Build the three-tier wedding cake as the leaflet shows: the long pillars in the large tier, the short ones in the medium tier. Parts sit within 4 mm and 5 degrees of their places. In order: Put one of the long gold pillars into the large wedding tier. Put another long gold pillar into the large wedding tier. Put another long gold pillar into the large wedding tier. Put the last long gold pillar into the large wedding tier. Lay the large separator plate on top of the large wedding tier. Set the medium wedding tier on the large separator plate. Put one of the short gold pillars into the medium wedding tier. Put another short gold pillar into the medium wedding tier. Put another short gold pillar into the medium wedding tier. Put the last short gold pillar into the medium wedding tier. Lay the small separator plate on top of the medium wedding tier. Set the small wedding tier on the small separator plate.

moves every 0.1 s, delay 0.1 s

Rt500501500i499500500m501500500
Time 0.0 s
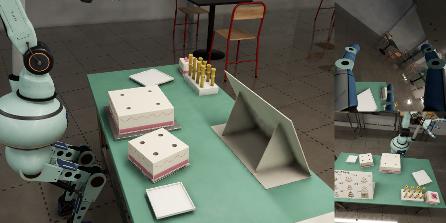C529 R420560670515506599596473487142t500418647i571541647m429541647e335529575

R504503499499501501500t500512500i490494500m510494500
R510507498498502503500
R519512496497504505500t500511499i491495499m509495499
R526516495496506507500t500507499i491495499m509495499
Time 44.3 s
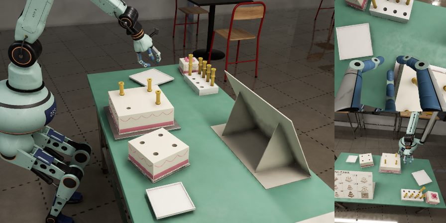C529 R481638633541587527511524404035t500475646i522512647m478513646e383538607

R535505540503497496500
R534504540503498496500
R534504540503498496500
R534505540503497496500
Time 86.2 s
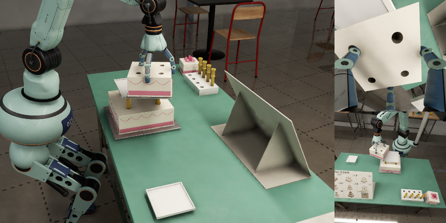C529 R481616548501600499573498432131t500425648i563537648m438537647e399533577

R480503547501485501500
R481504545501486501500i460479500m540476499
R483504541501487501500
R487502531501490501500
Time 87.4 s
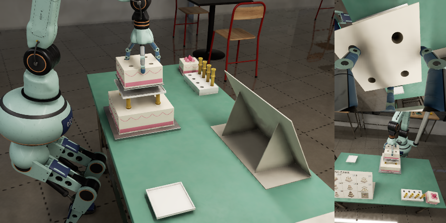C529 R470620575501600500590499457131t500425648i562538648m438537647e388529582

Ri459480500m540477500
hold
Rt499526503m541477499
hold
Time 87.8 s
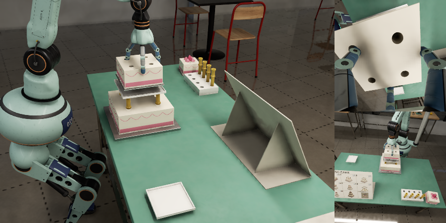C529 R470620575500600500590500457131t500426648i562539648m438537647e388529582

hold
hold
R499496500
Rt499525503i460478500m543477499
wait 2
R499505499t499525503
R499512499t499525503
R499512499500501501500t499525503
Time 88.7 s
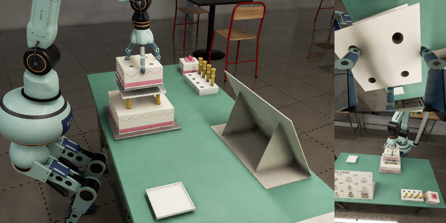C529 R470622575500600500590500457131t500426648i562538648m438537647e389529582

R499507499t499525503
R499504500t499525504
R499503500t499525504i459479500
R500501500t498525503
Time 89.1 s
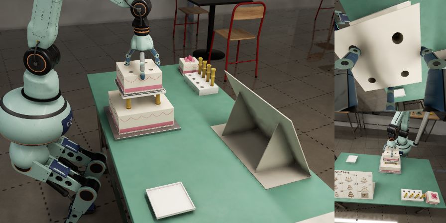C529 R469627575500600500590500456131t500426649i562538648m438537647e391530581

R500498500t498525503
Rt498525503
Rt498525503
R500500500500500500500t499518503i469484502m533483501
Rt499506501i490495502m511494502
R501500499t500499500i501501500m499501500
R502500499t500497500i503502500m497502500
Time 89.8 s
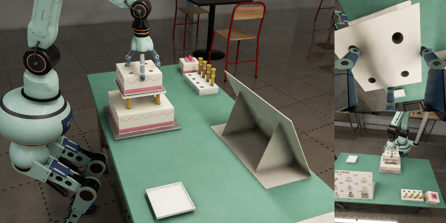C529 R470628575500600500590500456133t500424648i563539647m437538647e391530581

R502500499t500496500i504503500m496503500
Rt500496500i505502500m494503500
Rt500496499i505501500
R500497500m497500500
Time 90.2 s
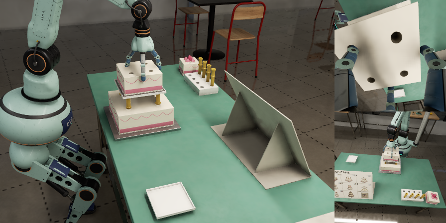C529 R470628574500600500590500456142t500418647i569542647m431542647e392530581

R500493500t500499499
R500486500i500499500
R499479500t500501500m499500500
R500480500
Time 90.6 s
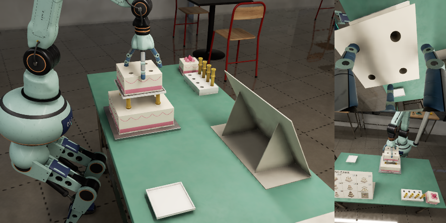C529 R470623574500600500590500456142t500417646i570541647m430541647e390529581

R500485500i501500499
R500492500
R500497500
hold
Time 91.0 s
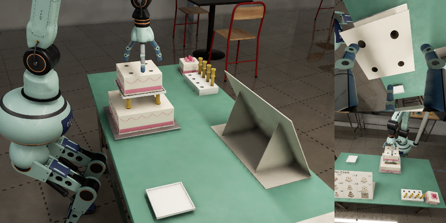C529 R470618574500600500590500456142t500418647i571541647m429541647e388529582

hold
hold
hold
R504498503t500512500i489494500m511494500
R509496507501502499500
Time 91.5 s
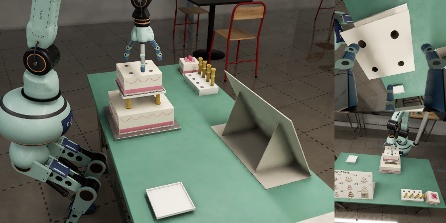C529 R471617575500600500590500456142t500420647i569540647m431540647e389529582

R515495512501503498500t500511499i490494500m509495499
R520494516502504498500t500507500i490494500m508495499
R523494518503505498500t500506500i490494500m509495500
R523495518503505497500t500505500i490494500m510494500
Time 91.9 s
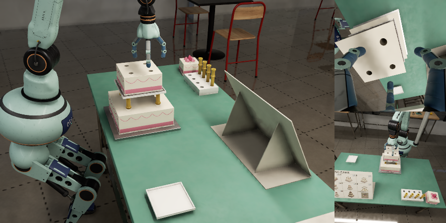C529 R479615581502600503587499451113t500434647i554531647m444532647e394531582

R523496518503505497500t500506500i490494500m510494500
R523498519504506497500t500507500i490494500m510494500
R523500519505506497500t500508500i490494500m510494500
R524502520505506497500t500508500i490494500m510494500
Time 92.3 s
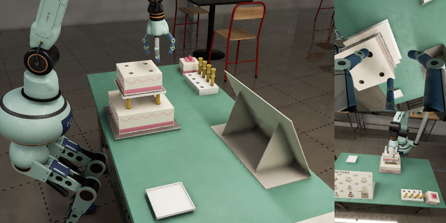C529 R489614589507599508582499443090t500442647i543524647m456525647e401533583

R523503520505506497500t500509500i490494500m510494500
R523505520506506497500t500509500i489494500m510494500
R522507519506506497500t500509500i489494500m511494500
R522508519506506498500t500511500i489494500m511494500
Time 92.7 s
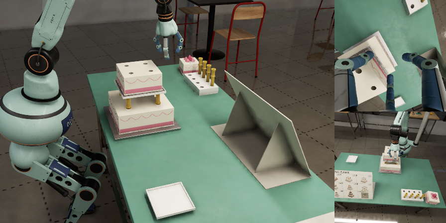C529 R500616599512598516576501435061t500454647i529517647m469518647e408537584

R522510519506506498500t500512500i495497500m510494500
R521512518506506497500t500512500i495497500m505497500
R520512519506506497500t500513500i497498500m504498500
R520512519506506498500t500503499i496498499m504498499
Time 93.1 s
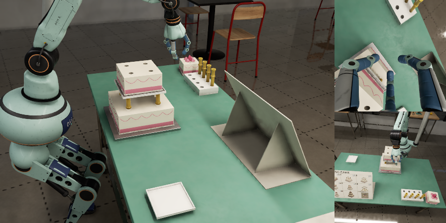C529 R510621608516596523570505429041t500469647i523513647m477514647e415541585

R520514518506506498500t500510497i485492494m515491494
R520515517507506498500t500504499i496498499m504498499
R520514518507506497500t500512497i489494495m510494495
R520515518506506497500t500501502i507504503m493504503
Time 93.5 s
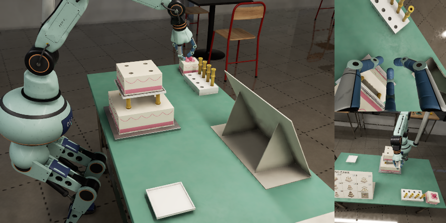C529 R518626614520593529564510424024t500476645i515509644m485509644e422546587

R520515518506506498500
R519515518506507498500t500496502
R519514518506507497500
R519514518506506497500
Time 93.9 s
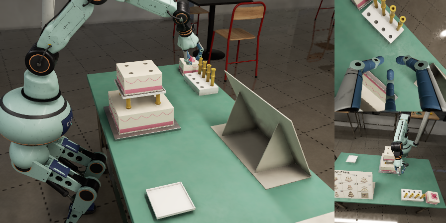C529 R526632623526590535557515419034t500475647i521513647m479512647e428552589

R520514518506506498500
R520514519506506498500
R519514519506506498500
R519514518507507498500
